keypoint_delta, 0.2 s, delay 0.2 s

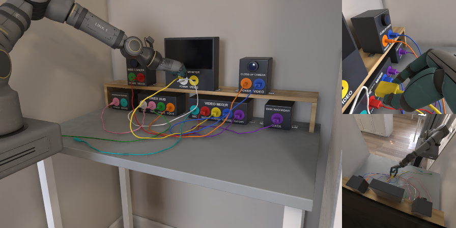R 33 160 1057, 36 62 70, 87 4 -48, 8, tips 12 24 105, 13 52 106, 5 37 53. Base. Camera 363, -1 28 96, 100 3 0

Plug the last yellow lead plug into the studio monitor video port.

R530493559507500496493500503t502521493i503480492m500500500 B500500500
